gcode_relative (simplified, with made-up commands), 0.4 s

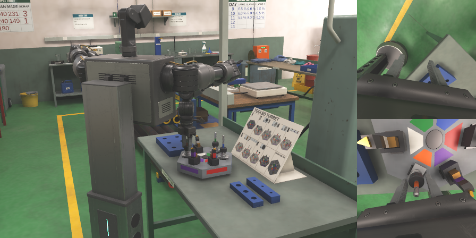R 350 -110 115, 1 0 -100, -52 -86 -1, 45. L 469 401 231, 0 0 -100, 96 -27 0, 58. Base. Camera -1162 -922 751, 84 48 -27, 49 -87 -2

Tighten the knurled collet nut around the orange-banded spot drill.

T1 G91 G1 X0.3 Y0.1 Z0.7 A-0.4 B-0.1 C48.0 S45.3
